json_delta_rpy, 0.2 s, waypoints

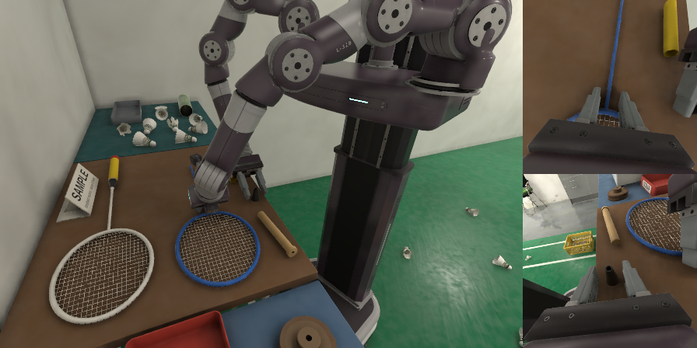R 239 -160 25, 28 82 -50, 94 -33 -1, 45. L 386 -206 22, -21 -58 -78, -94 35 -1, 34. Base. Camera 691 355 490, -58 -64 -50, -74 67 2

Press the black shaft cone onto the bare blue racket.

{"right": {"position": {"x": 1.0, "y": 2.9, "z": -3.2}, "rotation": {"roll": -0.2, "pitch": -0.1, "yaw": -0.2}}, "left": {"position": {"x": -1.3, "y": -2.0, "z": -3.4}, "rotation": {"roll": -0.1, "pitch": -0.1, "yaw": 0.2}}}
